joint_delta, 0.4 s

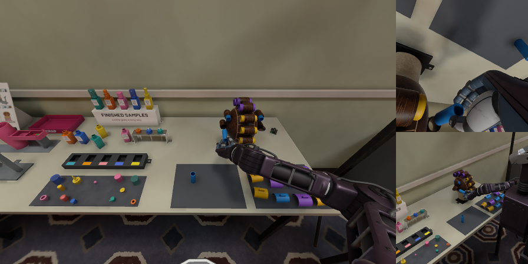R joints 54 51 -70 123 20 -58 -83, 552 -122 913, 100 -3 -3, -1 52 -86, 15, tips 12 25 104, 20 53 105, 5 52 105, -8 36 47, -19 35 42. Torso joints 609. Base. Head 0 42. Camera 134 -3 1337, 74 0 -67, -1 -100 0

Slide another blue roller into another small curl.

R507492497474498518483485t500511497i499496498m500494498r500499500l500500500 B500500500
